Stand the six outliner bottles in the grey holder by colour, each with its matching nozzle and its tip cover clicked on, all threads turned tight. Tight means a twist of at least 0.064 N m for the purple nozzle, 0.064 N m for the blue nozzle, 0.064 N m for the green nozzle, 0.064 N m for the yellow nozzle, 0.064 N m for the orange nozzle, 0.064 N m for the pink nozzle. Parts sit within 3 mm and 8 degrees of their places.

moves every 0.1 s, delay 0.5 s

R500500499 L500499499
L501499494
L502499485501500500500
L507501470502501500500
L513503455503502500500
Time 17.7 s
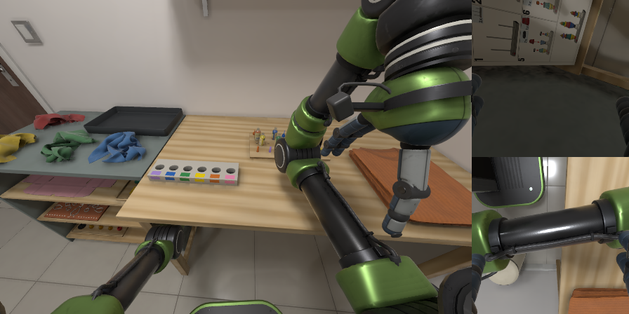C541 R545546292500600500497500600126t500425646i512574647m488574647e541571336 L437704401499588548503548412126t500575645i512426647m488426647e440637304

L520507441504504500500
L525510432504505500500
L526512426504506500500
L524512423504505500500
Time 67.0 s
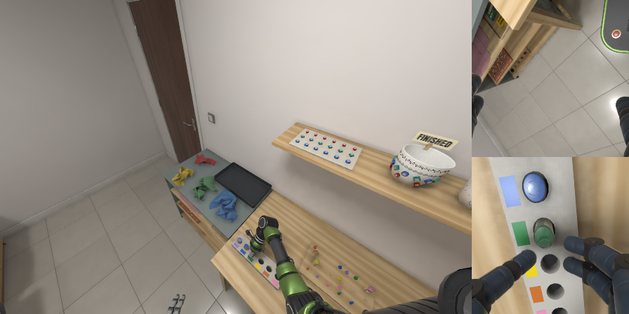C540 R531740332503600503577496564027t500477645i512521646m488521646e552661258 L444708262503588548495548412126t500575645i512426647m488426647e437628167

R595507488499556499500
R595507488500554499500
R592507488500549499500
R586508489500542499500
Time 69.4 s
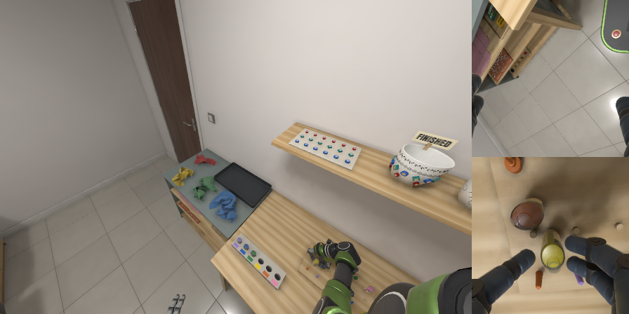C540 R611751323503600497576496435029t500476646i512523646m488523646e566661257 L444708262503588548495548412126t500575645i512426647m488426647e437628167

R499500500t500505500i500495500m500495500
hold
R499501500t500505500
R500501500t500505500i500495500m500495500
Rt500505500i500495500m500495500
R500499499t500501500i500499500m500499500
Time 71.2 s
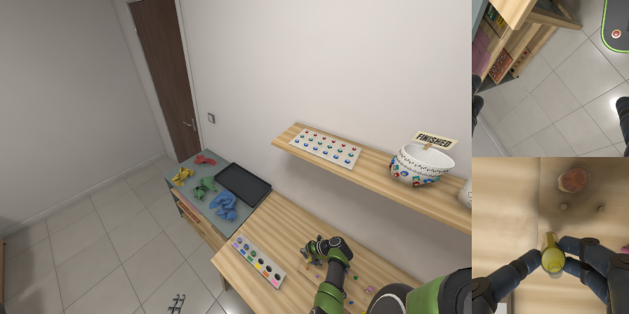C540 R595743324504600498588496453016t500484644i512517646m488517646e559662252 L444708262503588548495548412126t500575645i512426647m488426647e437628168

R417504499499451501500
R424504500500458501500
R438505500500470502500
R454506500500480502500
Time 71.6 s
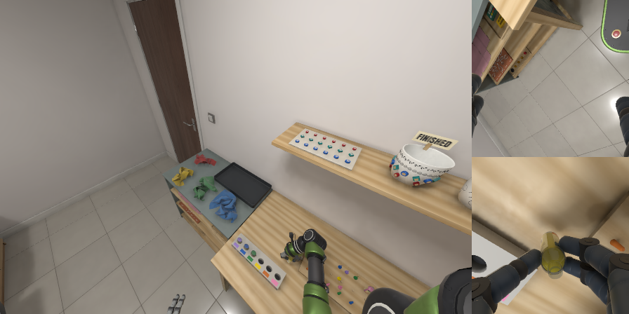C540 R569742324506600501600494508016t500484644i512517646m488517646e554662248 L444708262503588548495548412126t500575645i512426647m488426647e437628168

R472505500
R486503500500495501500
hold
hold
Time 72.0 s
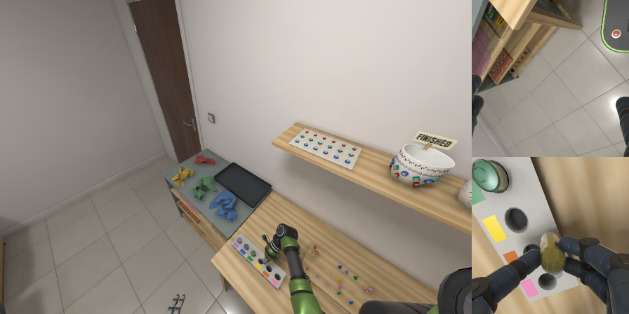C540 R541744324505600503580494560016t500484644i512517646m488517646e553662251 L444708262503588548495548412126t500575645i512426647m488426647e437628168

hold
R500505499500498501500
R500511499500497500500
R500516499500496500500
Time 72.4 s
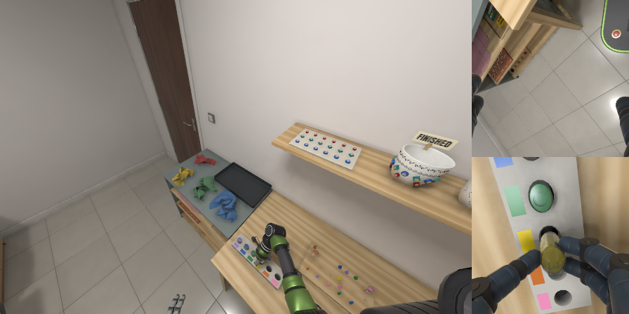C540 R534745324503600503574495567016t500484644i512517646m488517646e552662253 L444708262503588548495548412126t500575645i512426647m488426647e437628167

R500517500
R500515500
R499513499
R499508499
hold
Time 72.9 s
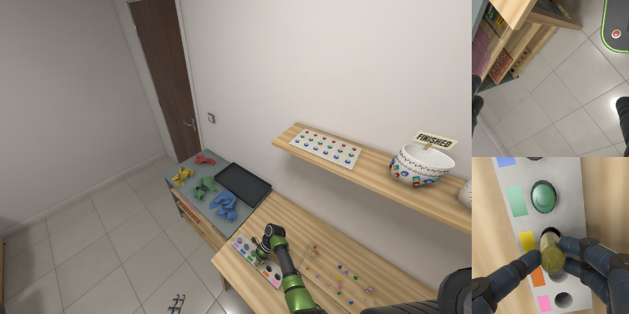C540 R534747324503600503573496568016t500484644i512517646m488517646e552662254 L444708262503588548495548412126t500575645i512426647m488426647e437628168

hold
hold
Rt500507498i500492498m500492498
R500500499t500502499i500497499m500497499
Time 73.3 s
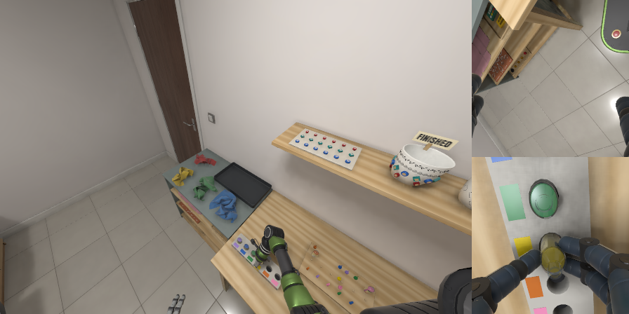C540 R534752324503600503572495570016t500484644i512517646m488517646e552662256 L444708262503588548495548412126t500575645i512426647m488426647e437628167

R500499499t500499500i500501500m500501500
R500497499t500498500i500502500m500502500
R501487499t500497500i500503500m500503500
R504474500t500497500i500503500m500503500
R515459501500498500500t500497500i500503500
R530451503500495500500t500497500
R552461505503492500500t500497500m500501500
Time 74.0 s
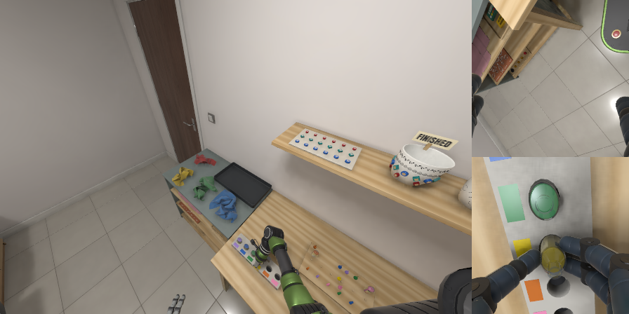C540 R534752324503600503572495570018t500483645i512518646m488518646e552662256 L444708262503588548495548412126t500575645i512426647m488426647e437628167

R570477507505489499500i500501500m500501500
R582493508507488498500t500498501
R588501508508487496500
R590505508506486495500
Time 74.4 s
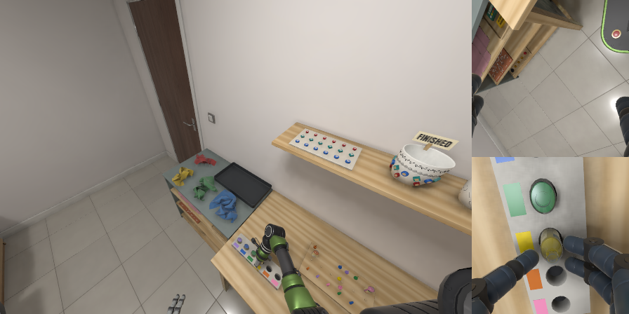C540 R536744324503600503571496570025t500479645i512522647m488522646e552662252 L444708262503588548495548412126t500575645i512426647m488426647e437628167

R591506508504485494500
R591506509500485495500
R590507510496486497500
R587507510492488499500
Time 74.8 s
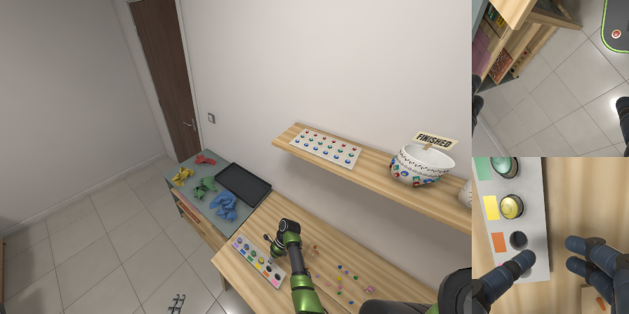C540 R557737327502600510563491578029t500476645i512523647m488523646e554662252 L444708262503588548495548412126t500575645i512426647m488426647e437628168

R581507510491490501500
R566506508492492501500
R550506505494495501500
R530504502
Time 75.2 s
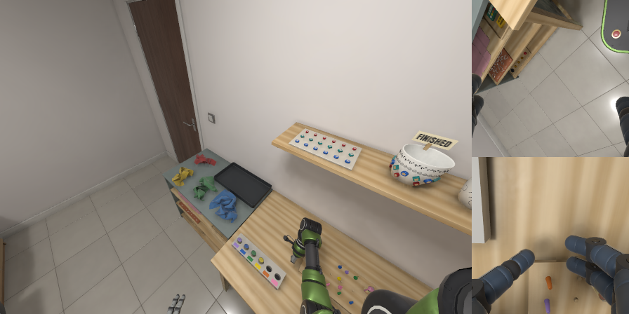C540 R581738329504599515551485585030t500476646i512523647m488523646e558661258 L444708262503588548495548412126t500575645i512426647m488426647e437628168

hold
hold
hold
hold
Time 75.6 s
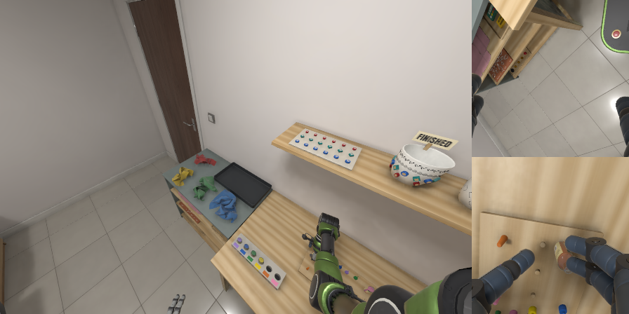C540 R609741332502600506540494591030t500476646i512523647m488523646e574654277 L444708262503588548495548412126t500575645i512426647m488426647e437628167

hold
R500508500500499500500
R499516500500498500500
R499522500
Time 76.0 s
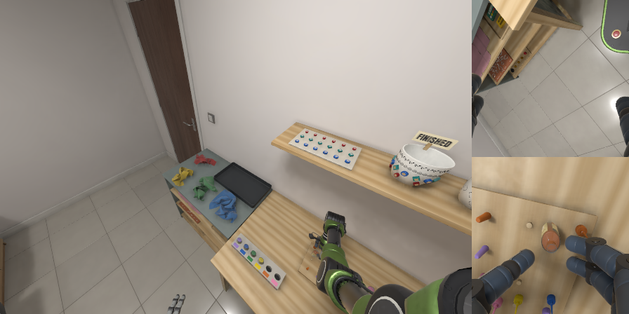C540 R614742333501600504539496592030t500476646i512523647m488523646e577651280 L444708262503588548495548412126t500575645i512426647m488426647e437628167

R499522500500498500500
R499519500
R499515499
hold
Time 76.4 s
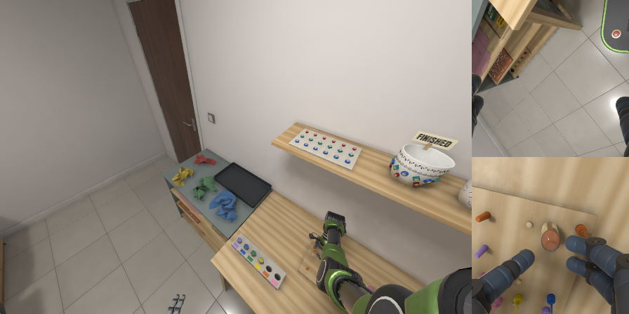C540 R614743333502600504538496592030t500476646i512523647m488523646e577651281 L444708262503588548495548412126t500575645i512426647m488426647e437628167

hold
hold
R500500500
hold
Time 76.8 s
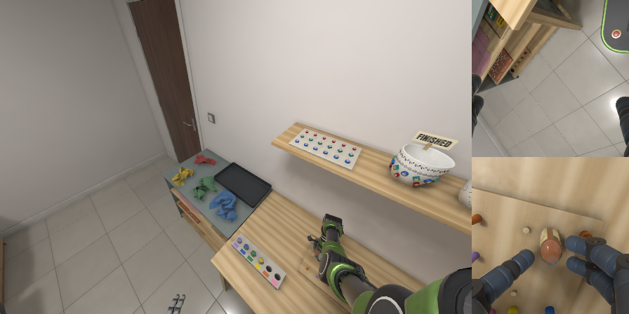C540 R614750333501600504536496593030t500476646i512523647m488523646e580648285 L444708262503588548495548412126t500575645i512426647m488426647e437628167

hold
hold
Rt500505500i500496500m500496500
R499500499t500506500i500495500m500495500
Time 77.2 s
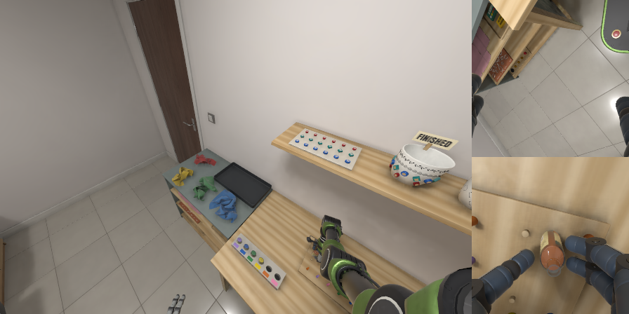C540 R614752333502600504536496593030t500476646i512523647m488523646e581647287 L444708262503588548495548412126t500575645i512426647m488426647e437628167

R499501499t500506500i500495500
Rt500506500i500495500m500495500
Rt500506500i500495500m500495500
R500498499t500500499i500500499m500495500
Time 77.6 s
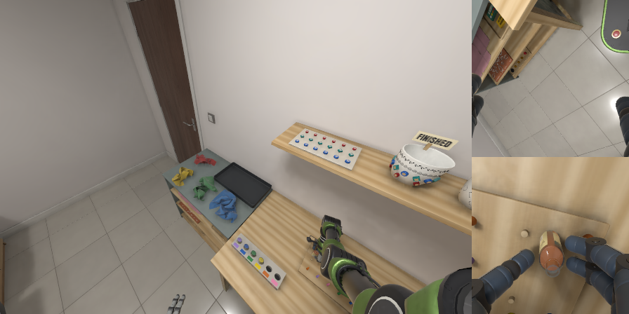C540 R614752333502600504536496593030t500476646i512523647m488523646e581646288 L444708262503588548495548412126t500575645i512426647m488426647e437628167

R499492499t500504498i500497499m500498499
R497485498t500510496i500493498m500495498
R483479495500502500500t500515494i500490496m500492496
R464477490501504500500i500489496m500490496
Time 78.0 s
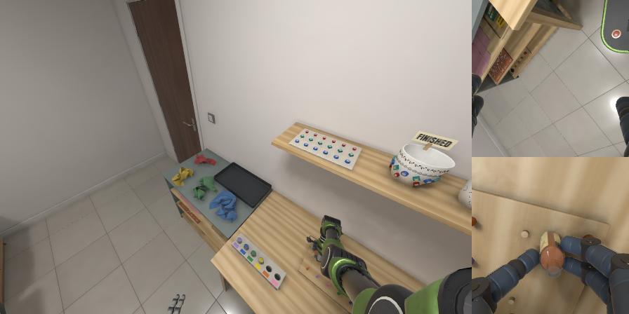C540 R614752333502600504536496593019t500482646i512518647m488518647e582646288 L444708262503588548495548412126t500575645i512426647m488426647e437628167

R441480483502508499500
R423484478504512499500
R412488475504515499500
R407491474504517500500
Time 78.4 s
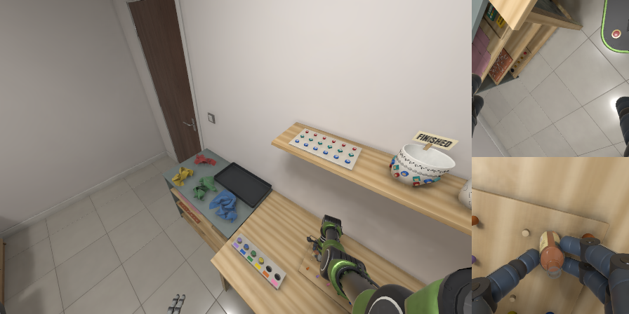C540 R614751333502600504536496593017t500483645i512518647m488517647e580648286 L444708262503588548495548412126t500575645i512426647m488426647e437628167

R406493474500518502500
R407496474497518503500
R410499475496517503500
R416502477497515502500
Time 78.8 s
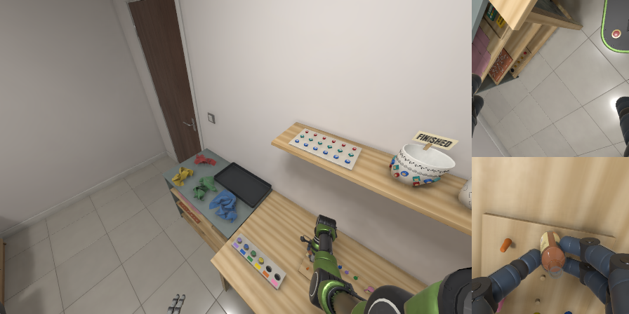C540 R600745329503600505543494590016t500484645i512517646m488517646e567657271 L444708262503588548495548412126t500575645i512426647m488426647e436628167

R432507481498511502500
R449510485499507502500
R470509490
R485506495
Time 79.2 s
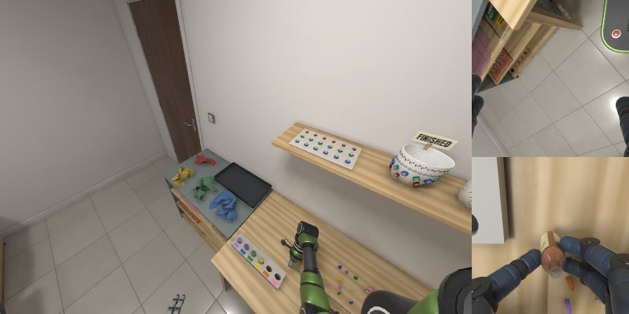C540 R571742322504600507559492581016t500484645i512517646m488517646e556662254 L444708262503588548495548412126t500575645i512426647m488426647e437628168

R494503498500501501500
hold
hold
hold
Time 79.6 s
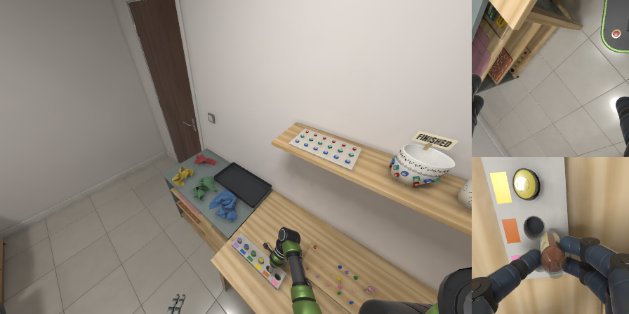C540 R548744316504600503569495572016t500484645i512517646m488517646e553662245 L444708262503588548495548412126t500575645i512426647m488426647e437628168

R500506500500498500500
R500511499500496500500
R500516500
R500517500500497500500
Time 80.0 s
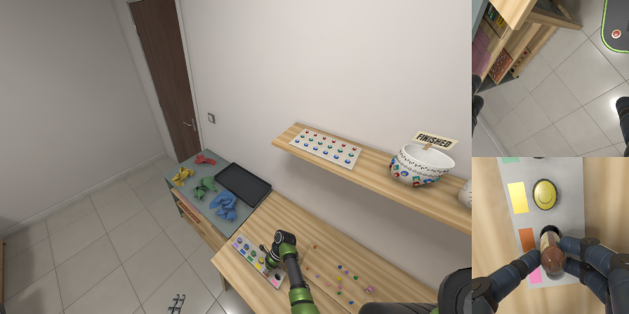C540 R544745315503600503570496571016t500484645i512517646m488517646e553662244 L444708262503588548495548412126t500575645i512426647m488426647e437628168

R500515500
R499513499t500511496m500489496
R499508499
hold
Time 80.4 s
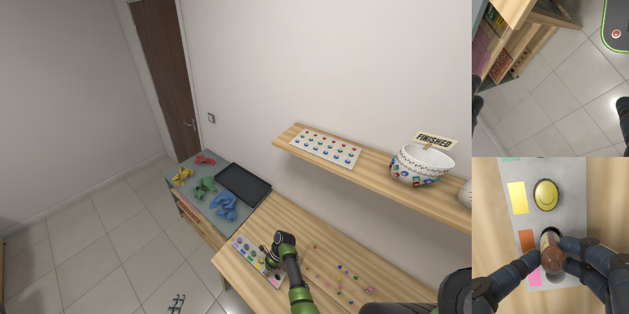C540 R544748315503600503568496573016t500484645i512517646m488517646e553662245 L444708262503588548495548412126t500575645i512426647m488426647e437628168

hold
hold
Rt500509497i500491497m500492497
R500499499t500503499i500497499m500497499
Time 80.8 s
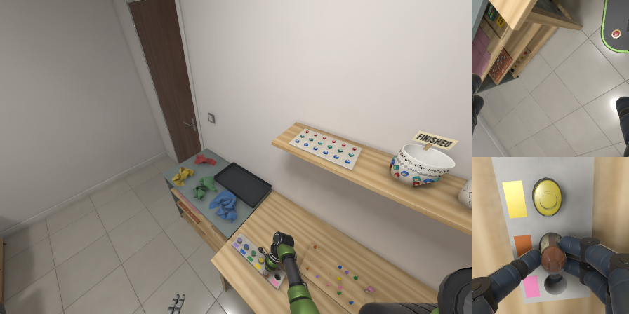C540 R544752315503600503567496574016t500484645i512517646m488517646e553662247 L444708262503588548495548412126t500575645i512426647m488426647e437628167

Rt500499500i500501500m500501500
R500496499t500498500i500502500m500502500
R503486499t500497500i500503500m500503500
R510475498500503500500t500496500i500504500m500504500
R531473495500512500500t500495500i500504500m500504500
R555478490500523500500i500502500
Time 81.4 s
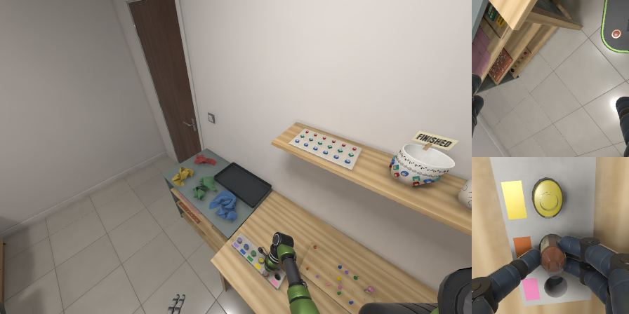C540 R544753315503600503567495574017t500484645i512518647m488517646e553662247 L444708262503588548495548412126t500575645i512426647m488426647e437628168

R575487486500535500500
R586493484500543500500
R592496483500550500500t500499500
R594497483500554499500
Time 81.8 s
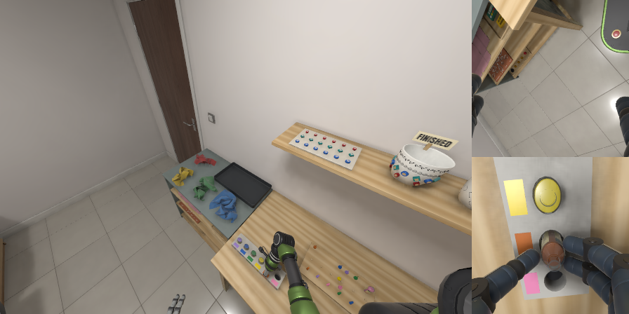C540 R545749315503600503568496574023t500480645i512521647m488520646e553662245 L444708262503588548495548412126t500575645i512426647m488426647e437628167

R595497483499558499500
R595497483499560499500
R596497483499561499500
R596497483499562499500
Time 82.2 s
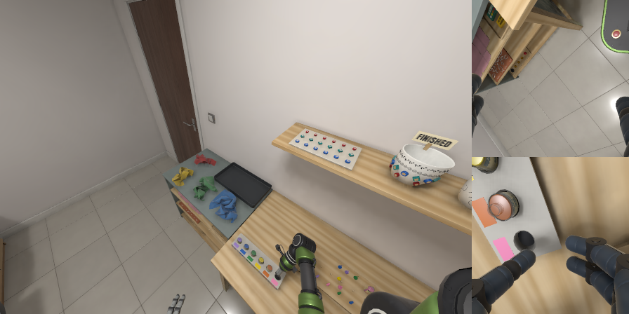C540 R564744312503600502587496549029t500477645i512523647m488523647e552662241 L444708262503588548495548412126t500575645i512426647m488426647e437628168

R597497483499562498500
R596497482499561499500
R596496482500558499500
R596496483500554499500
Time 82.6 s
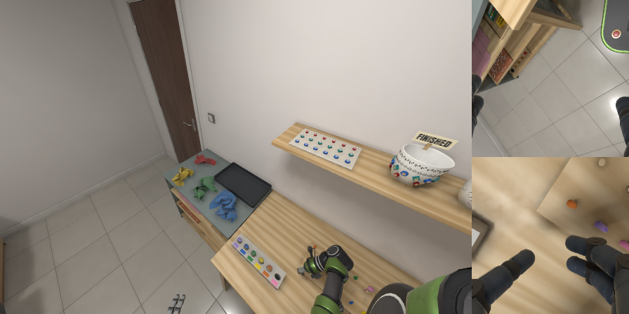C540 R594743306503600500600497491030t500476645i512523647m488523647e553662244 L444708262503588548495548412126t500575645i512426647m488426647e437628168

R593496483500548499500
R587497484500542499500
R571500487499532498500
R554502490499522498500
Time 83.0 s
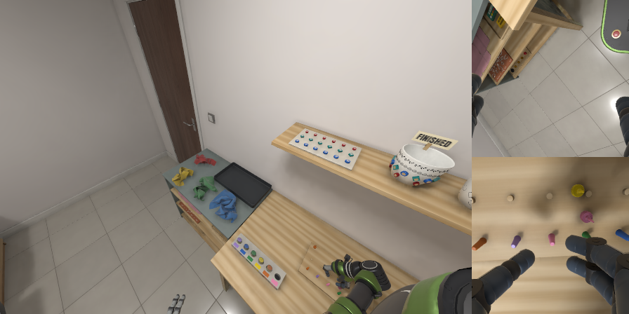C540 R623742301502600497572496431030t500476645i512523647m488523647e563662250 L444708262503588548495548412126t500575645i512426647m488426647e437628168

R532502494
R516501497500506499500
hold
hold
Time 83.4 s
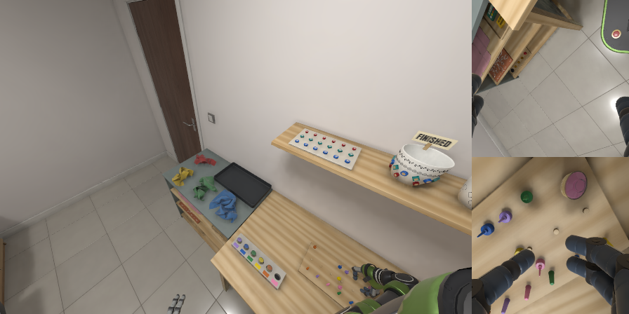C540 R652741295500600496526496404030t500476645i512523647m488523647e580658253 L444708262503588548495548412126t500575645i512426647m488426647e437628168

hold
hold
R499508501500507500500
R498516502500514500500
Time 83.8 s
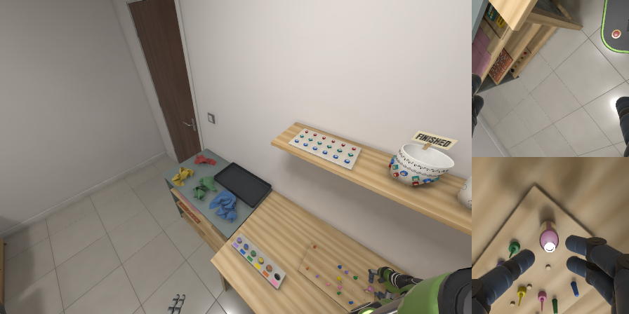C540 R666742292500600496507496400030t500476645i512523647m488523647e590654255 L444708262503588548495548412126t500575645i512426647m488426647e436628168

R498522502500515500500
R498522501500511499500
R499519501500506499500
R499515500
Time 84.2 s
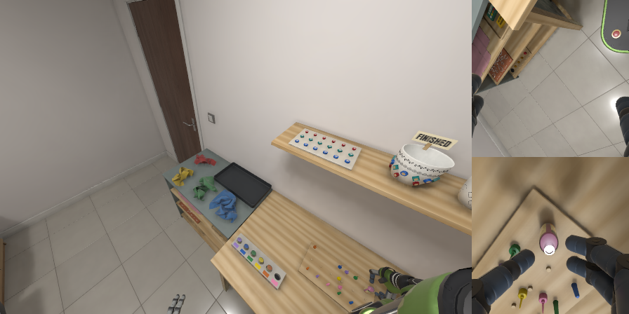C540 R667742292500600496506496400030t500476645i512523647m488523647e591654255 L444708262503588548495548412126t500575645i512426647m488426647e437628168

R499509500
hold
hold
hold
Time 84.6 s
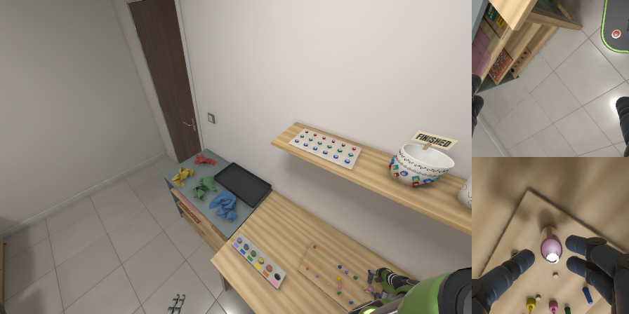C540 R666748293499600496493496400030t500476645i512523647m488523647e591653255 L444708262503588548495548412126t500575645i512426647m488426647e437628168

hold
Rt500505500i500495500m500495500
R499500500
R500501500t500505500i500495500m500495500
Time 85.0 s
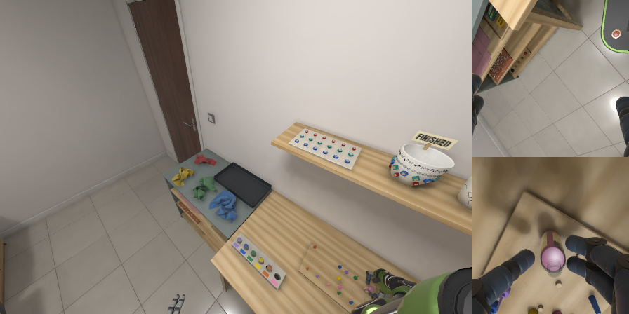C540 R666752293499600496491496401030t500476645i512523647m488523647e593652256 L444708262503588548495548412126t500575645i512426647m488426647e436628168

Rt500505500i500495500m500495500
Rt500505500i500495500m500495500
R499498500t500499500i500498500m500501500
R498492500t500504498i500496498m500496498
R497484500t500510496i500493497m500493497
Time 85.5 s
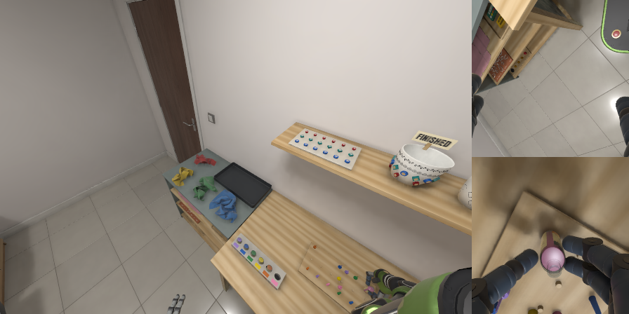C540 R666752293500600496491496401021t500480645i512519647m488519647e594652256 L444708262503588548495548412126t500575645i512426647m488426647e437628168

R487474501500496500500t500514494i500491496m500490496
R473467503500489500500t500513495m500491497
R449469505500476500500i500491497m500490497
R429476508500463500500t500511496i500490497
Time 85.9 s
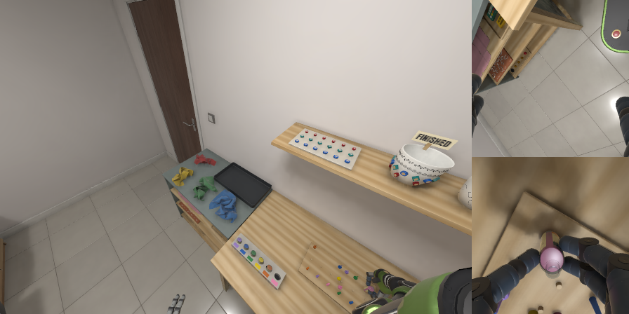C540 R666752293500600496491496401019t500481646i512517647m488517647e593652256 L444708262503588548495548412126t500575645i512426647m488426647e437628168

R414486509500451500500
R407493510500443500500
R405499510500436501500
R404502510500432501500
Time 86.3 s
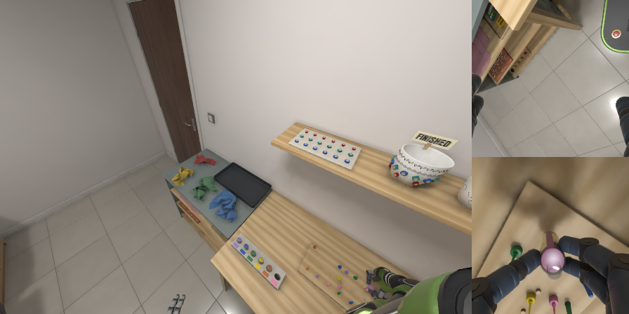C540 R660743294500600496500496400016t500484644i512516646m488517646e582657253 L444708262503588548495548412126t500575645i512426647m488426647e436628168

R404504510499429501500
R404504510500427502500
R404504510500427502500
R404504509500428502500
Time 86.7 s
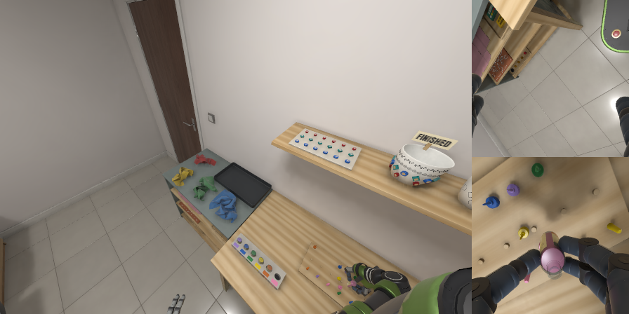C540 R637740297503600496547495412016t500484645i512516647m488517646e569661250 L444708262503588548495548412126t500575645i512426647m488426647e437628168

R404505509499431502500
R405505509499434501500
R409506509500441501500
R415507508500449502500
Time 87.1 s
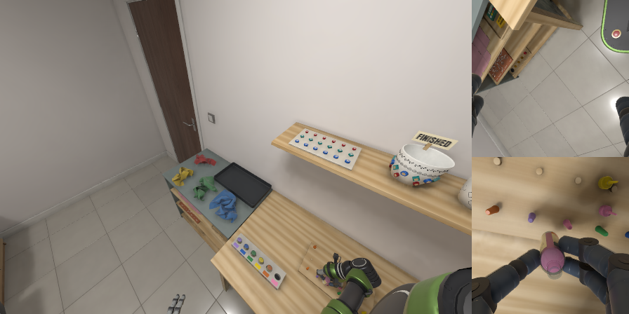C540 R603741301506600499597494478016t500484645i512516647m488517646e553662244 L444708262503588548495548412126t500575645i512426647m488426647e437628168

R430507506500462502500
R447507504500475502500
R467505503500486502500
hold
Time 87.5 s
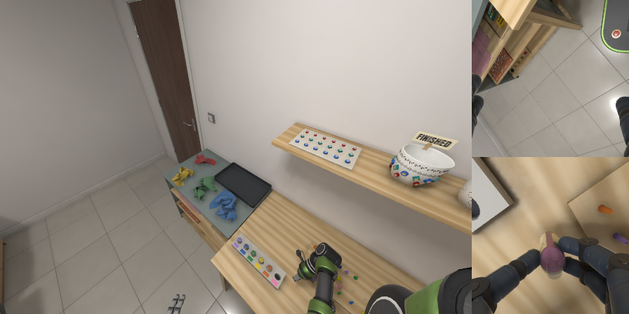C540 R578742304505600501591494541016t500484645i512516647m488517646e550662239 L444708262503588548495548412126t500575645i512426647m488426647e437628168

hold
hold
hold
R500500500
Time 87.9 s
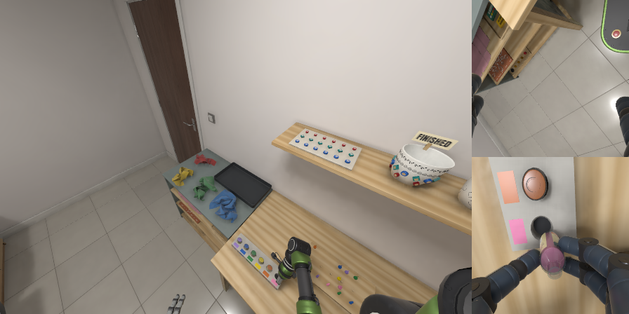C540 R556745306504600503567495574016t500484645i512516647m488517646e551662236 L444708262503588548495548412126t500575645i512426647m488426647e437628168

hold
hold
hold
R501500500
hold
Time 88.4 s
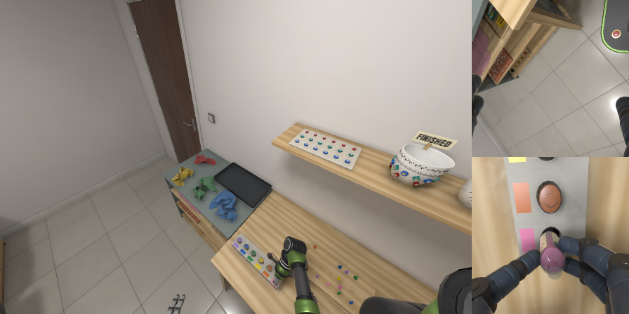C540 R554745306502600503565496576016t500484645i512516647m488517646e552662237 L444708262503588548495548412126t500575645i512426647m488426647e437628168

hold
R500500500
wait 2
R500506500500505500500
R501512500500509500500
R501516500500510500500
R501517499500508500500
R500515499
R500513499
hold
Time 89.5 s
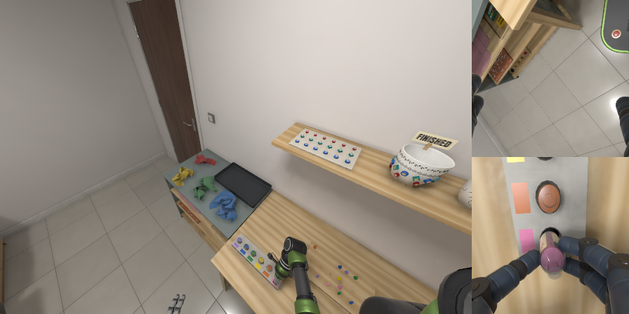C540 R554747306503600503568496573016t500484645i512516647m488517646e552662237 L444708262503588548495548412126t500575645i512426647m488426647e437628168

hold
hold
hold
hold
